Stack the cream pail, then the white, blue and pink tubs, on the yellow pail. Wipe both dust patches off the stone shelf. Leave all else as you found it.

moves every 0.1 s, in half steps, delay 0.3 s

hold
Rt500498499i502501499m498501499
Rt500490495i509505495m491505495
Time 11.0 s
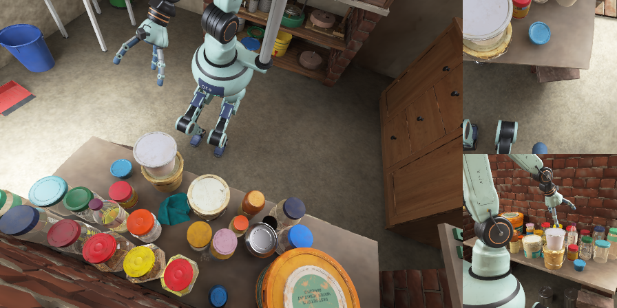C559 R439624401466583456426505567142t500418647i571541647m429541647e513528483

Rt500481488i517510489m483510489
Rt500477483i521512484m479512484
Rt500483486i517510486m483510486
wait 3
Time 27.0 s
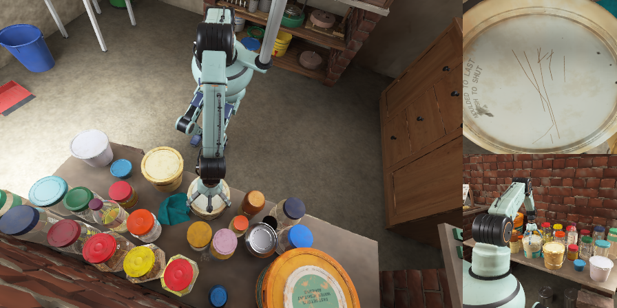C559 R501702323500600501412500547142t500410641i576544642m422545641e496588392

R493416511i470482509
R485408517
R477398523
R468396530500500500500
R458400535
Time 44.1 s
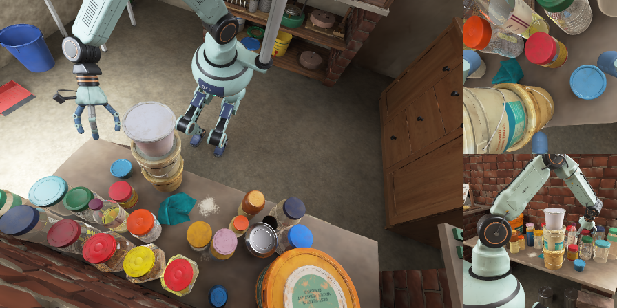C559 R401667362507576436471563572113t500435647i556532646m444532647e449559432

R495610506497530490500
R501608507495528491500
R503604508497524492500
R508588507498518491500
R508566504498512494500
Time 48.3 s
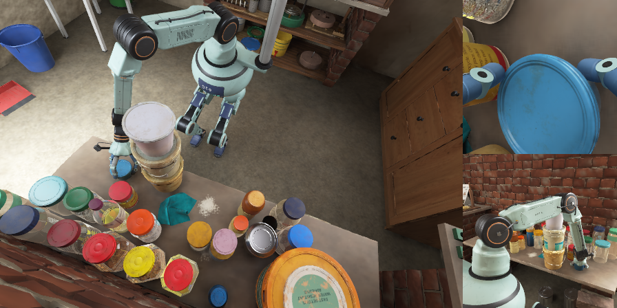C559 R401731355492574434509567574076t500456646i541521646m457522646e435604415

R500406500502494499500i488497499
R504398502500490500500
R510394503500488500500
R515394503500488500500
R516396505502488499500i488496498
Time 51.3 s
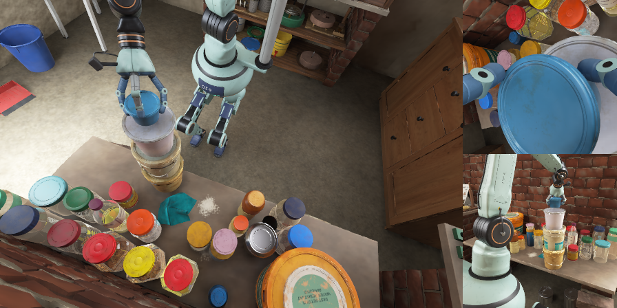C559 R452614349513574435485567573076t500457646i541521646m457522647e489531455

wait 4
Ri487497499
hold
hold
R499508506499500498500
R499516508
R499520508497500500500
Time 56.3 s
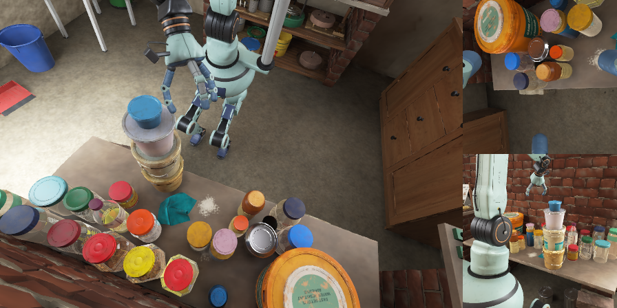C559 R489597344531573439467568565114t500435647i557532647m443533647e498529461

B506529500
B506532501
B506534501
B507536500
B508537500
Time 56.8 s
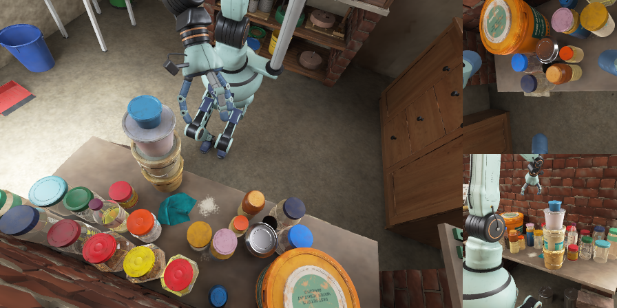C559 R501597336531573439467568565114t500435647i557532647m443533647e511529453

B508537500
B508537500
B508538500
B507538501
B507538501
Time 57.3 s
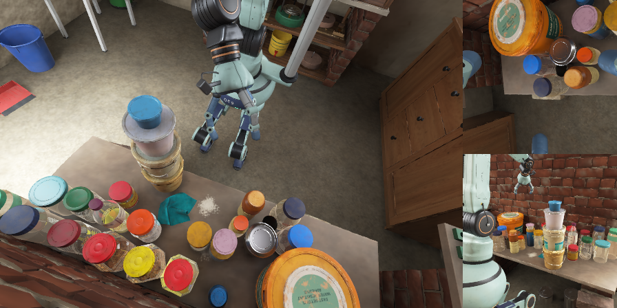C559 R517597326531573439467568565114t500435647i557532647m443533647e525529444

B507536500
B507534500
B507532500
B506529500
B505526500
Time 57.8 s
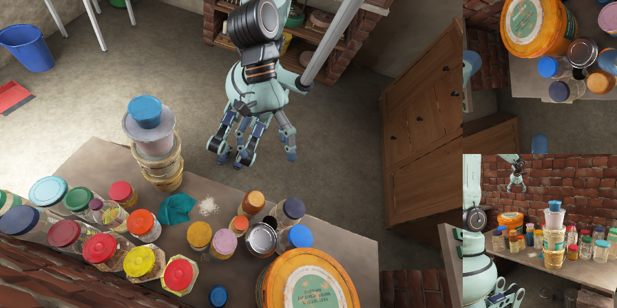C559 R534597315531573439467568565114t500435647i557532647m443533647e542529432

B505523500
B504520500
B503517500
B502513500
B502509500
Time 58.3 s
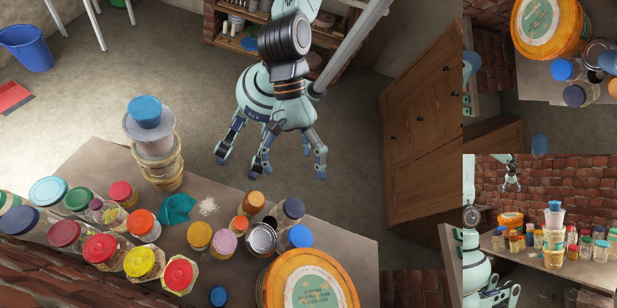C559 R547597306531573439467568565114t500435647i557532647m443533647e555529423

hold
hold
hold
hold
hold
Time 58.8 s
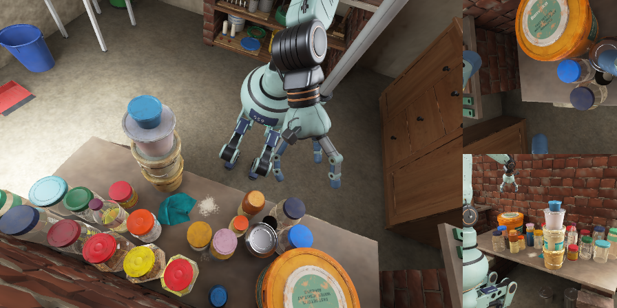C559 R553597302531573439467568565114t500435647i557532647m443533647e560529420

hold
R487524493t500503500i497499500m503498500
R472550484t500506500i496498500m504498500
R456572473503500500500t500502500i498499500m502499500
R450582468t500504500i497499500m503498500
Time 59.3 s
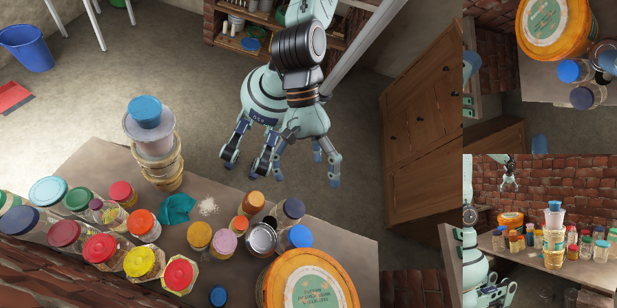C559 R552597302531573439467568565114t500435647i557532647m443533647e560529420

R446588466501500502500t500506501i493496501m507496501
R446592466501498502500t500509501i489494501m511493501
R446590466501498502500t500496500i502501500m498501500
R444588467502500503500
R447588470502500503500i507504499m493504499
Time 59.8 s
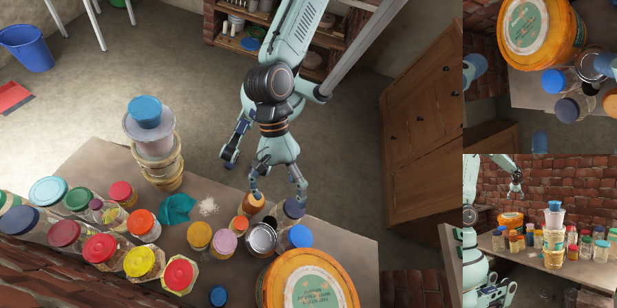C559 R541617295531574441466567566102t500442647i551530647m449530647e554533405

R446592473501498502500
R448592475501498502500
R449594479
R452592484501500502500
R456590488501498502500
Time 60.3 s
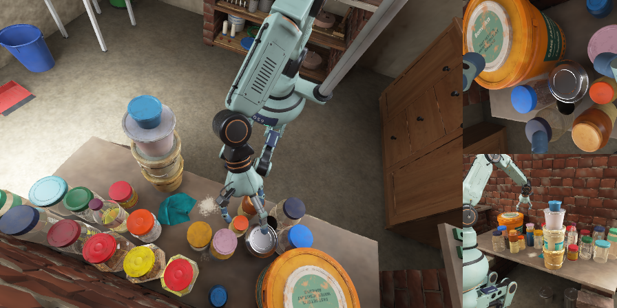C559 R527642287531576443464565567107t500438647i553531647m447531647e542546386

R467574490501498502500
R478558491501500502500
R489530496
hold
hold
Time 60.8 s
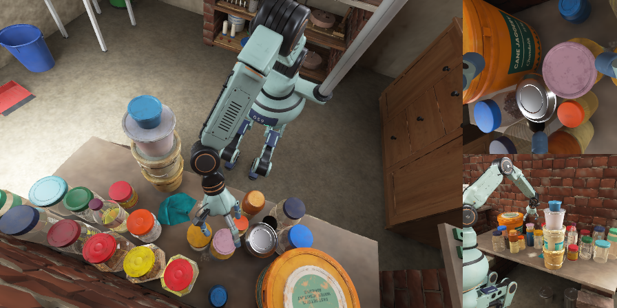C559 R514668282532578445462563567108t500438647i554531647m446531647e530564371

hold
R505518491
R511536481
R513542477
R514540479
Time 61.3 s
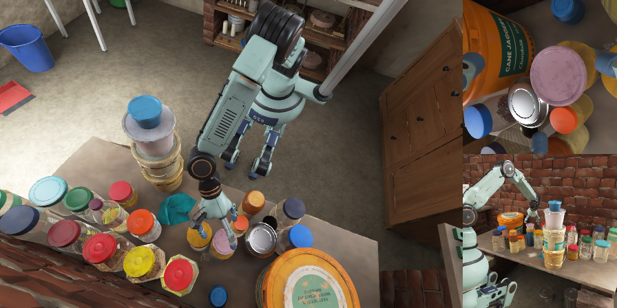C559 R513670282531578445462563568108t500438647i554531647m446531647e529564371

R511538481
R508532484
R507528487
R507522490
R505512494
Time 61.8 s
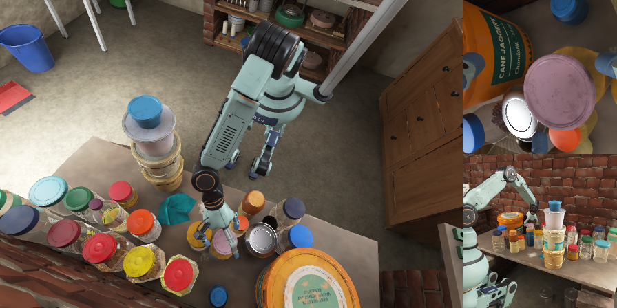C559 R516681276531578445462563568108t500438647i554531647m446531647e529573365

hold
hold
hold
R500502500t500514500i490494500m510494500
R499502498
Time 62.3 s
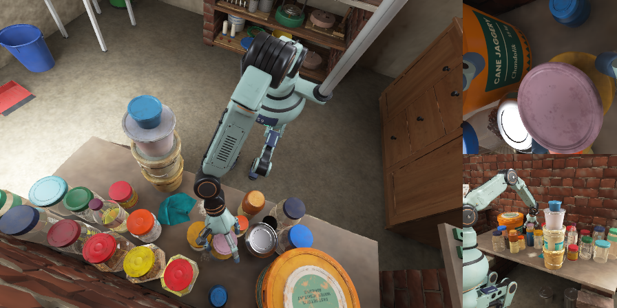C559 R517685274531578445462563568108t500438647i554531647m446531647e529576363

R499502498i490494500m510494500
R502502499i490494500m510494500
R502502499i490494500m510494500
R502504499t500504500i490494500m510494500
Rt500511500i501502500m499502500
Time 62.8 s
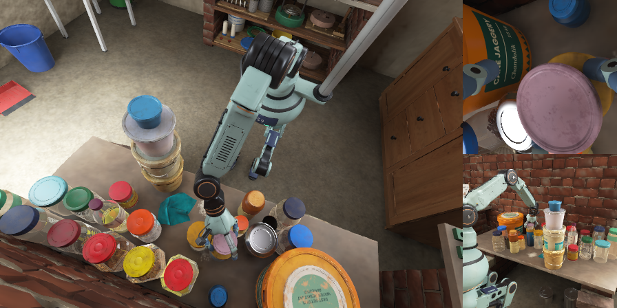C559 R517685274531578445462563568080t500452647i542524647m458524647e529576363

R500502500t500512500
R500502500i498501499m502501499
R500504497t500499499i492497499m508497499
Rt500500499i488494498m512494498
Rt500503498i486493497m514493497
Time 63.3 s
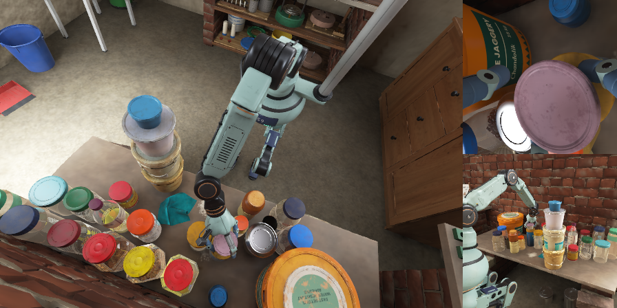C559 R518686274531578445462563568070t500464647i541523647m459523647e529577363

R500500500
Rm513496498
hold
Ri487497498
hold
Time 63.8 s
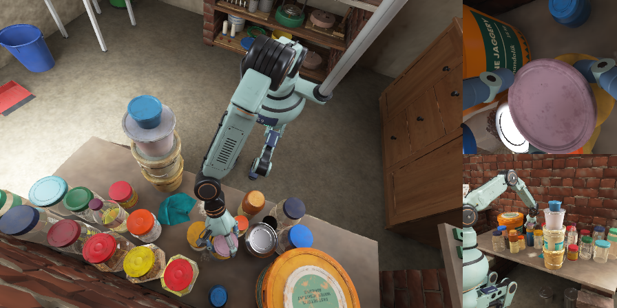C559 R518686273531578445462563568063t500466645i539518646m462518646e529577362

R500486500
R500466500
R500448500
R500438500
R498440504
R495446506500504500500
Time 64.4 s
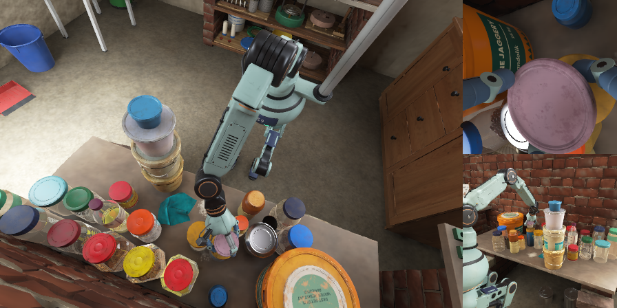C559 R518681273531578445462563568063t500466645i538517646m462517646e529575363

R485440514500510500500
R474430525500514500500
R464420538500520500500
R458416544500524500500
R454420548503524500500
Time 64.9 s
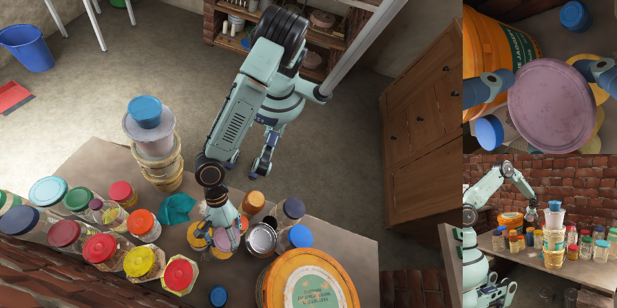C559 R514663277527577443466563570063t500466645i538517646m462517646e533561372

R453424551503526500500
R449424555500528500500
R447426559500528500500
R447430559502528499500
R447432559501528502500
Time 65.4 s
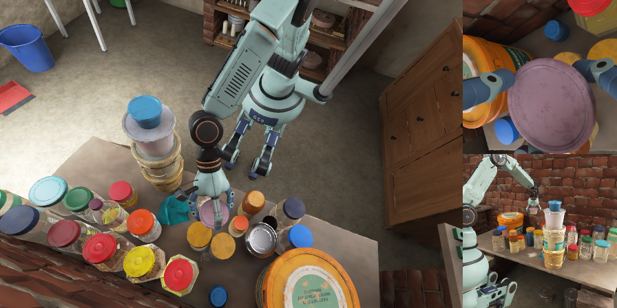C559 R501641290512577438484563576063t500466645i538517646m462517646e538546388

R448432560501526502500
R449430559500526500500
R453426557502524499500
R457420556503524500500
R455424557501524502500
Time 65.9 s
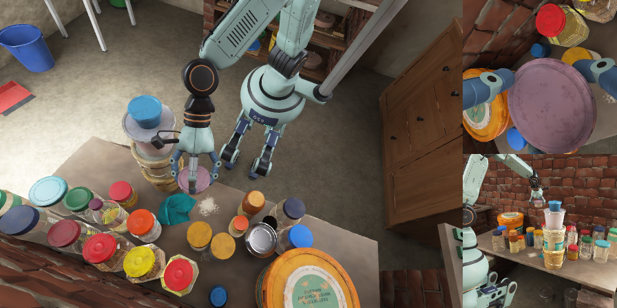C559 R488623305498577437502563577063t500466645i538517646m462517646e543538399

R451428561500524500500
R446442564500526500500
R440454569501530502500
R436468574501530502500
R433482577502530499500
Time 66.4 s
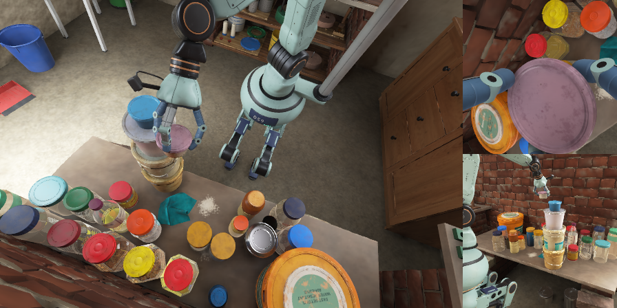C559 R472602323482577439522563574063t500466645i538517646m462517646e552532411

R433496577502528499500
R435508573501528502500
R448516557501522502500
R465518540501514502500
R480514523500508500500
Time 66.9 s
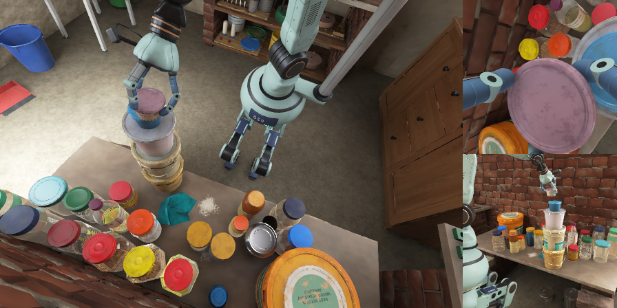C559 R456597342468578446540563567063t500466645i538517646m462517646e553531413

R492506509500504500500
hold
R502500499
hold
hold
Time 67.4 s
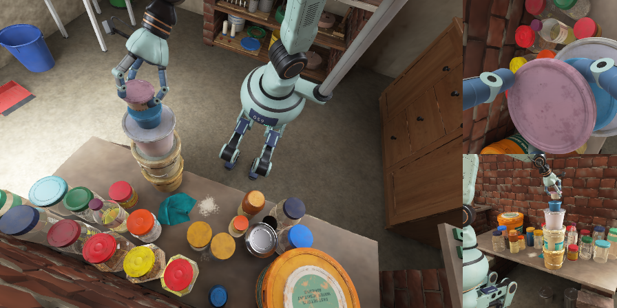C559 R449600350463578449546563562063t500466645i538517646m462517646e551532413

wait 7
R504502505504500499500
R507506510508500497500
R506512508506500495500
R502518503505500496500
R501520502
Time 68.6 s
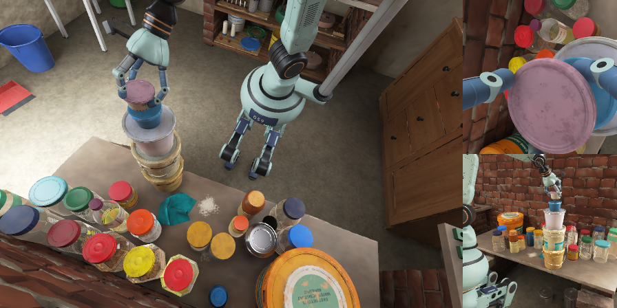C559 R449600350463578450546562563063t500466645i538517646m462517646e551531413

R500518500
R500516500
R500512500
R500506500
hold
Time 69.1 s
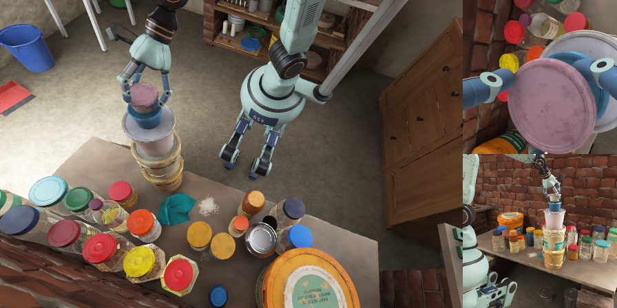C559 R450605351465581453548559565063t500466645i538517646m462517646e550532412

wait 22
R500500500i488497498m511497498
Rt500492502i495501500m504501500
Rt500480502i508508501m492508501
Rt500474502i515512501m485513501
R500500500t500481500i515513500m484513500
Ri509508499m491508499
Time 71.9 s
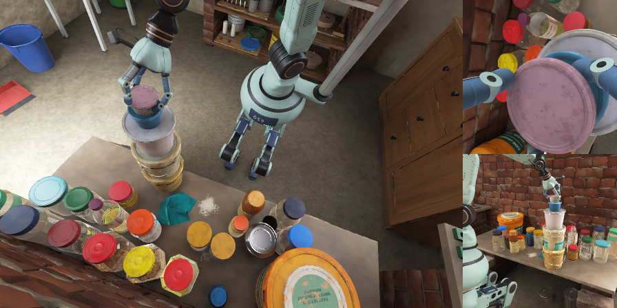C559 R450606351465581453548559565064t500464645i539517646m461516646e550532412

R500498500t500498499i502502499m498503499
R504486505t500490500i508505500m492506500
R510470513m492505500
R516456521
R518444524
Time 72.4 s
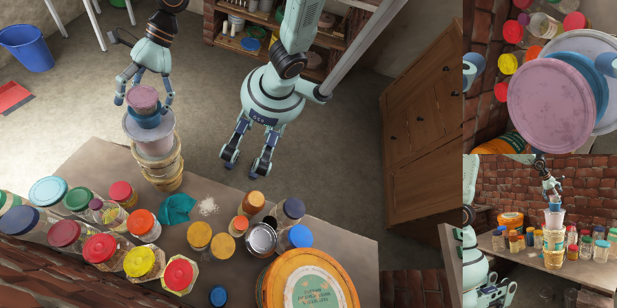C559 R450606351465581453548559565107t500439647i553531647m446531647e550532412

R518448517500498500500
R515462503498496501500
R517472479498490507500
R524470456494482512500
R534474439492476516500
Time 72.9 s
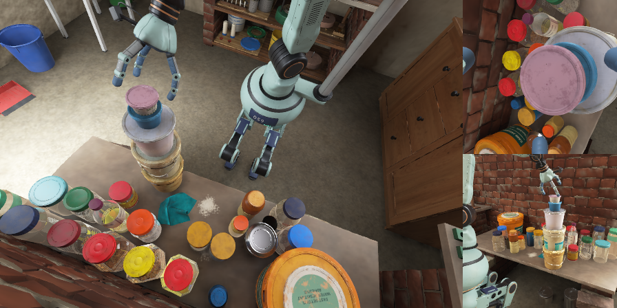C559 R454594356465581453547559565125t500429647i561535647m439535647e557530415

R538484431493472520500
R541498426495470524500
R541512428497470525500
R540532431499472526500
R542552433504474528500
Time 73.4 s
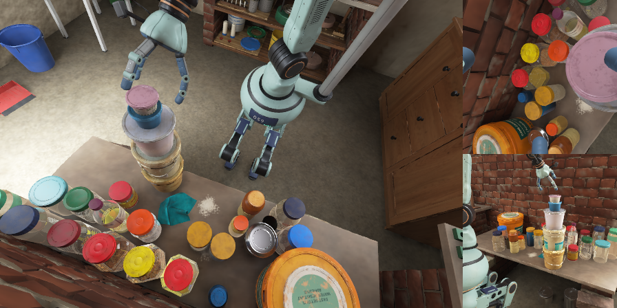C559 R462587343464574443527567569125t500429647i561535647m439535647e561529417

R544568439508476527500
R546582445511478527500
R545588453512482526500
R547592459514486525500
R540576470513490520500
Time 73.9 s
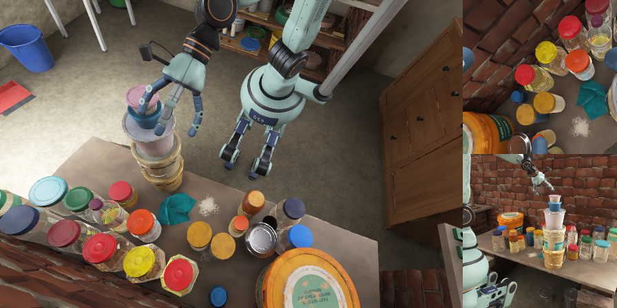C559 R473598324462567435492567574125t500429647i561535647m439535647e561529417

R527550482510492513500
R520534487507494510500
R516528485505496509500
R517530487506496508500
R519534485507496510500
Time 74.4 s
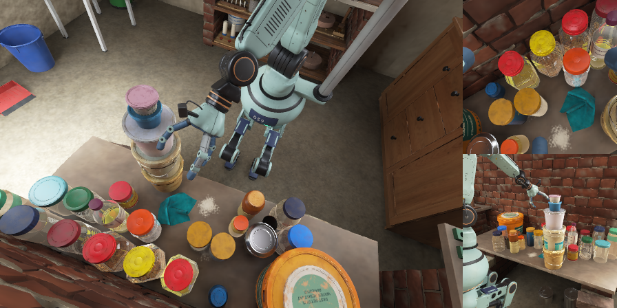C559 R484619315456566438469553579125t500429647i561535647m439535647e556531411

R529552475515496516500
R542570463523494523500
R547578453528492526500
R545572447528492526500
R547572443528494524500
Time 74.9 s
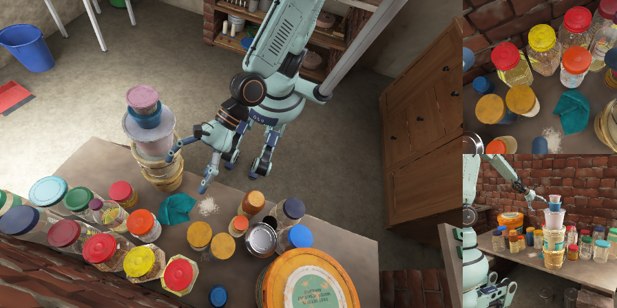C559 R490631310451566443460541582125t500429647i561535647m439535647e552535402

R548572438530494520500
R550574437532494516500
R552574440534492514500
R555578443534490512500
R557582446535488509500
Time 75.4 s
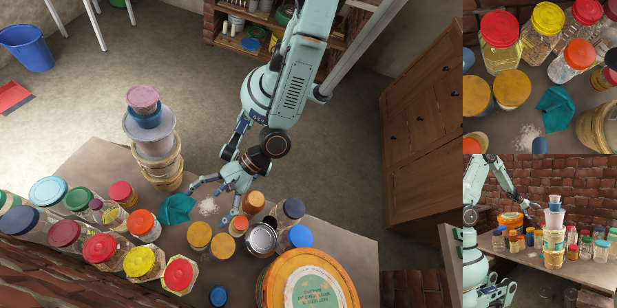C559 R502649296440567457450510586125t500429647i561535647m439535647e551545383

R552582453532486506500
R547580459528486504500
R535570470524490502500
R521552481517492502500
R508528491
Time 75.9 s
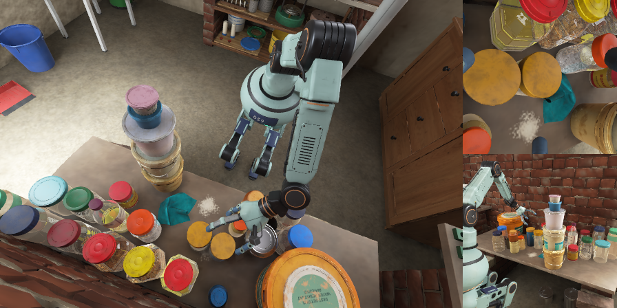C559 R516671282436572474443477579125t500429647i561535647m439535647e557565361

R503510498
hold
hold
R485516494
R474532489
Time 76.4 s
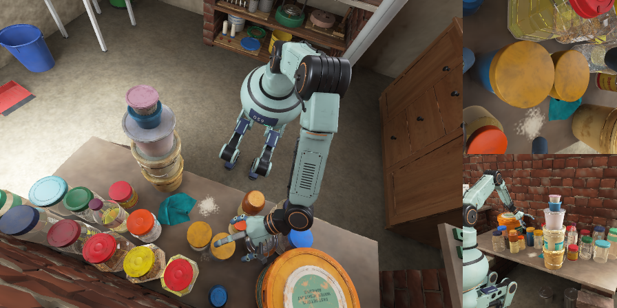C559 R522683278436574480439466572125t500429647i561535647m439535647e560577353

R471538489
R473536491500498500500
R475536494
R480532493500500500500
R484526495
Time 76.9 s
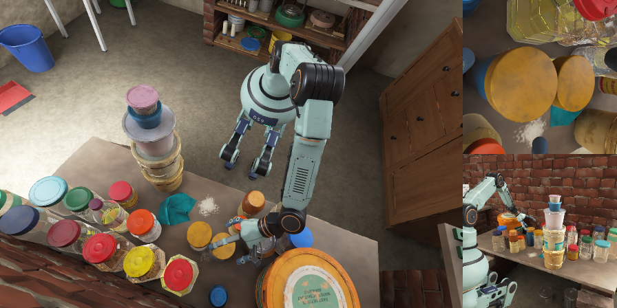C559 R518688276436574480439467572125t500429647i561535647m439535647e558582351

R488520497
R493512498
hold
R500500500
hold
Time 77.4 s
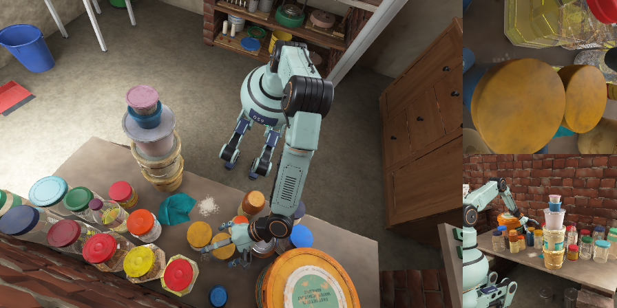C559 R512697274436575480439466571125t500429647i561535647m439535647e555589348

Rt500508500i496497500m505497500
R500502500t500514500i490494500m510494500
Rm510494500
R499502498i490495500m510494500
R497502500t500503500i490494500m510494500
Rt500503500i490494500m510494500
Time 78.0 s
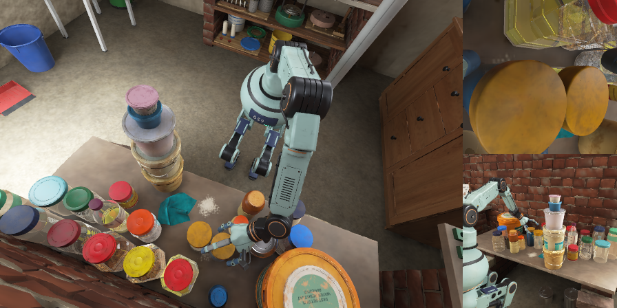C559 R512697274436574480439466571113t500437647i557532647m443533647e555589348

R500502500t500492500i490494500m499501500
R499504498i490494500m497501500
Ri490494500
R497502500t500515500i490494498m514491499
Rt500510500i496498500m504497500
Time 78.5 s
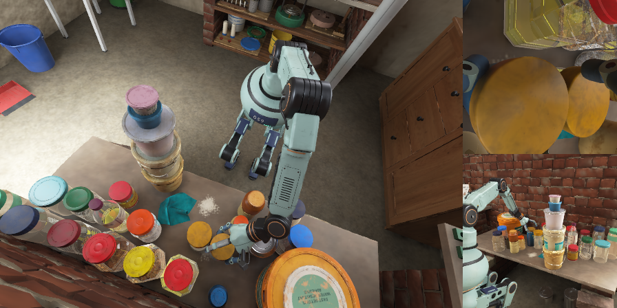C559 R512697274436575480438467571091t500441647i541524647m454528647e554589348

R498502501t500515499m510494500
R500502500t500508500i491495498m510492499
R499502498t500517498i478487491m525483494
R499502498t500527495i469482483m536476487
Ri474486486m534476487
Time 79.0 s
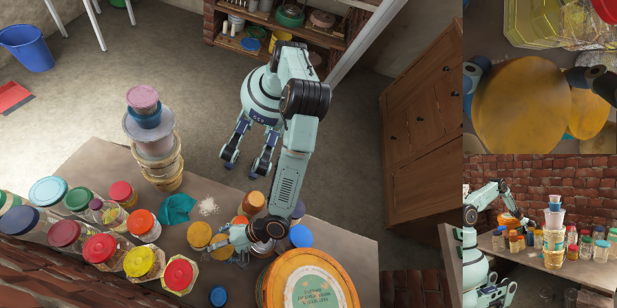C559 R511698274436575480439466571079t500445647i531518647m456527647e554590348

Ri477488488m532475487
Ri481490491m531474487
Ri483491492m531473487
R501502502
R500486500m530472487
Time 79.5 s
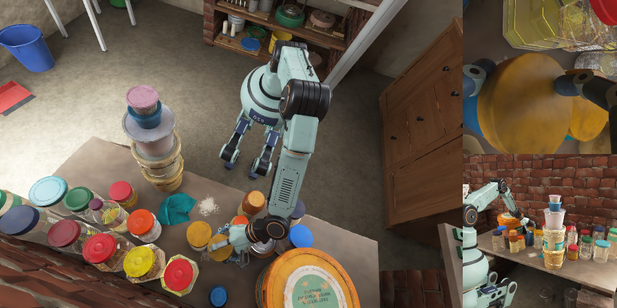C559 R511698274436574480439466572065t500449646i519511642m461527647e554591348

R502466496502498499500
R506440488500496500500t500525495i487494494m530471486
R513424480500494500500i489495495m529471487
R516410475502490499500
R519402473500486500500i490496495m527471487
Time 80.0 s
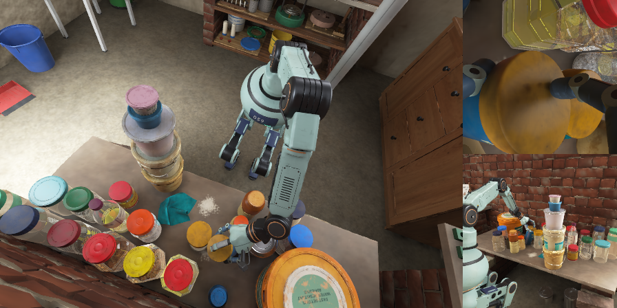C559 R511695273436574480438466571062t500449646i516510642m461526647e554588349

R521400479500484500500
R529402488500482500500t500526495i491497496m527471487
R543410507499480498500
R558424529499478498500i492497497m527470487
R570436542500478500500
